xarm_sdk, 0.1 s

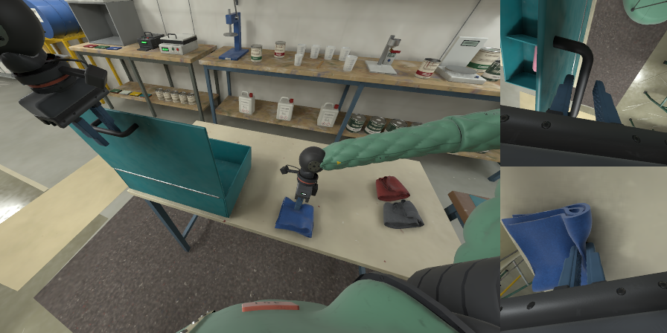R 449 -275 24, -21 13 -97, 83 -51 -25, 9. L 521 232 386, 14 -8 -99, -86 48 -16, 29. Base. Head -12 46. Camera 133 -17 622, 68 -14 -72, -21 -98 0
right.set_servo_cartesian([449.1, -274.9, 23.8, -165.7, -0.3, 58.3])
right.set_gripper_position(71)
left.set_servo_cartesian([520.8, 232.2, 385.6, -170.5, 0.0, -119.4])
left.set_gripper_position(224)
base.move(0.0, 0.0, 0.0)
head.move(-12.0, 46.0)

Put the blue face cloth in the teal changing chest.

right.set_servo_cartesian([448.0, -274.6, 24.3, -165.7, -0.3, 58.3])
right.set_gripper_position(36)
left.set_servo_cartesian([520.9, 231.9, 385.7, -170.5, 0.0, -119.4])
head.move(-11.9, 46.0)
